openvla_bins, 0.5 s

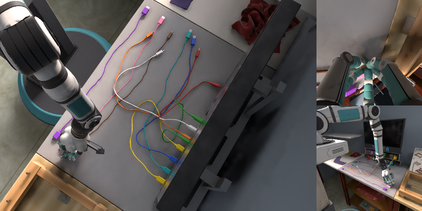R -337 180 1240, -44 60 67, -86 -7 -50, 9, tips 0 -18 145, 5 -4 144, 6 9 145, -6 6 144, -19 -4 145. Base. Camera 1274, 1 -22 -98

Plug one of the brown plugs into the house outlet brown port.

128 128 128 128 128 128 0 128 126 129 130 128 129 130 130 129 126 130 130 126 126 129 128 128 128
